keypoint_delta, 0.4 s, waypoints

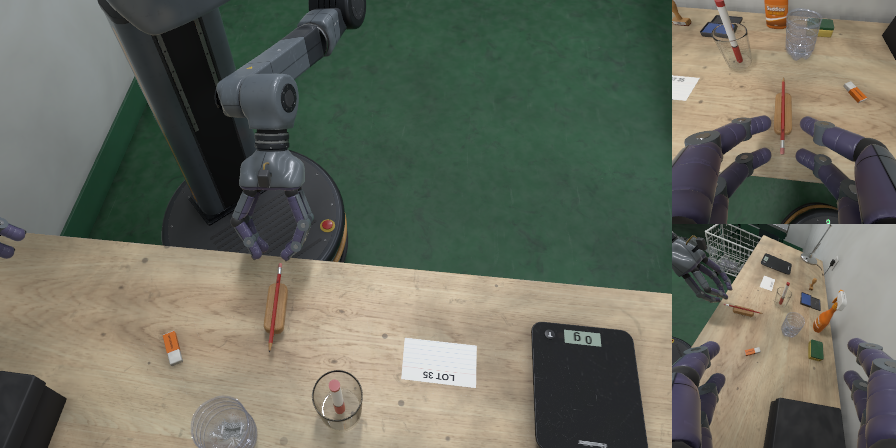R -523 646 341, 73 65 -22, 0 -32 -95, 151, tips 22 -87 176, 22 87 176, -22 87 176, -22 -87 176. L -172 879 518, -5 72 -69, -100 -1 7, 33, tips 22 28 175, 22 -25 175, -22 -25 175, -22 25 175. Camera 981, -6 84 54, 100 7 0

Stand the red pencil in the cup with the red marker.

R501500500 L499504499492499501509499500t500503501i500494501m500494501r500506501
